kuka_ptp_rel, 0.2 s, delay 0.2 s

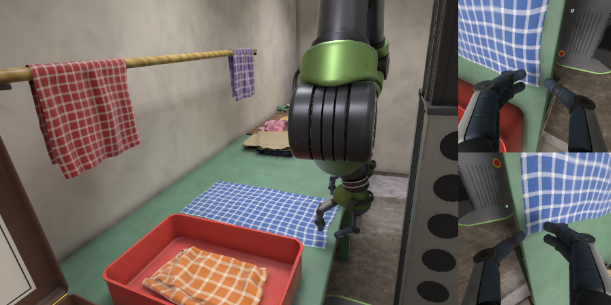R joints -86 -37 108 14 -73 81, 124 -107 45, 44 0 -90, 90 2 44, 28, tips 0 -23 145, 12 22 147, -12 22 147. L joints -87 -37 109 15 -73 83, 120 108 45, 43 1 -90, -90 -1 -43, 28, tips 0 23 145, 12 -22 146, -12 -22 146. Torso joints 782. Base. Camera 12 793 521, 48 -81 -33, -88 -47 -10

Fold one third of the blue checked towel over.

R: PTP_REL {A1 11.68, A2 2.19, A3 -0.99, A4 1.92, A5 -8.83, A6 -10.04}
R: GRIP(28.3)
L: PTP_REL {A1 12.60, A2 2.08, A3 -0.89, A4 2.33, A5 -9.28, A6 -10.88}
L: GRIP(28.0)
